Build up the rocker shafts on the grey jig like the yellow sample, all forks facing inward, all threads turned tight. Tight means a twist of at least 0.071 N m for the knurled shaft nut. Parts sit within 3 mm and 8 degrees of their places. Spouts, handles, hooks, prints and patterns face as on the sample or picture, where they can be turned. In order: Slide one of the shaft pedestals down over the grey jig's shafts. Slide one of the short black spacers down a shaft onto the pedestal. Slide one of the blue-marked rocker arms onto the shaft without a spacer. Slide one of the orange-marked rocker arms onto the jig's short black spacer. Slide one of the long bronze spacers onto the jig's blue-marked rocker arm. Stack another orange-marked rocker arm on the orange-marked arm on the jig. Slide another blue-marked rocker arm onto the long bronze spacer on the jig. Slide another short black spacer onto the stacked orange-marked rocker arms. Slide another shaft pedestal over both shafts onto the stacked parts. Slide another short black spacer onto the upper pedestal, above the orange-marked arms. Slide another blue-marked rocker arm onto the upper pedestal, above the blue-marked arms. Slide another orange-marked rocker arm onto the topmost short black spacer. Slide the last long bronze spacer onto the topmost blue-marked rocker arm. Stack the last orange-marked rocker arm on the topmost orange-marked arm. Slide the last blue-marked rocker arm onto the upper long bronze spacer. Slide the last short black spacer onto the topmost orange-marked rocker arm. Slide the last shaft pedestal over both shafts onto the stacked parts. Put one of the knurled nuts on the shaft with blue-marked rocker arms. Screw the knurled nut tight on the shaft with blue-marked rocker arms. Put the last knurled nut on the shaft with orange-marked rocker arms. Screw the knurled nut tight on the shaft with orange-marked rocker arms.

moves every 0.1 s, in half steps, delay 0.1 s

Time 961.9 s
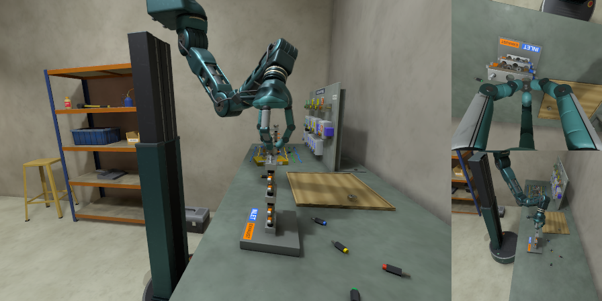C513 R534529389501600500558499581016t500483653i514508652m486508653e508502450

R498494502502408500500
R498498502500386500500
R498502502498390500500i500500501
R498510500498432500500
R500516498500484500500
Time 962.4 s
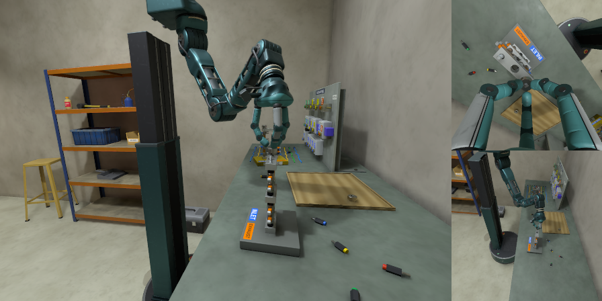C513 R534529390500600500486500599017t500483653i514508652m486508653e501508452

R502512500502546500500
R502508502502594500500
R502510500502616500500
R502508500500612500500
R500498500500572502500i500500499
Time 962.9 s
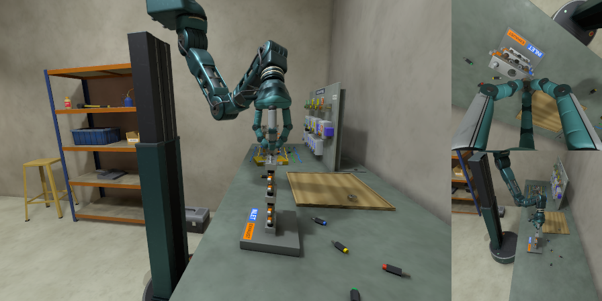C513 R534530390501600501532499595016t500484652i514508653m486508652e505505451

R500492500502520502500
R500492500502458502500
R500494500500408500500
R498498502500386500500
R498502502498392500500
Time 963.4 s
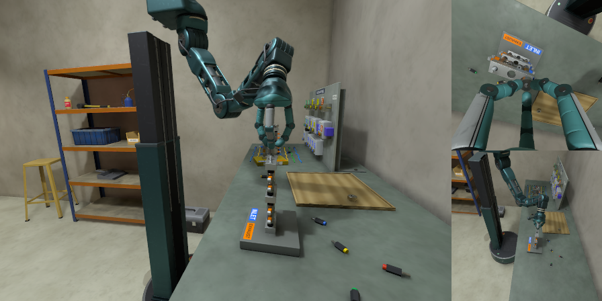C513 R534529389500600501528499596017t500483653i514508652m486508653e505505451

R498510500498432500500i500500501
R500516498500482500500
R502512500502546500500
R500510502502594500500
R502510500500616500500
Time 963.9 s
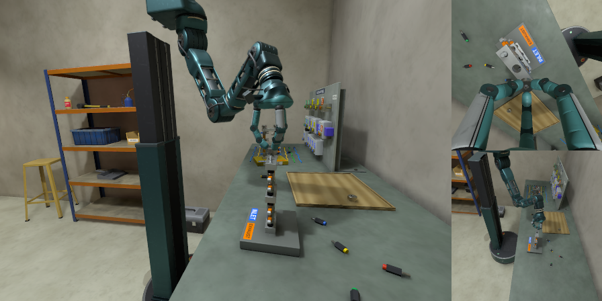C513 R534530390500600500490500599017t500484653i514508653m486508652e501508453

R500506500500614502500
R500498500500572502500
R500492500502520502500
R500492500502458500500
R498494500500408500500
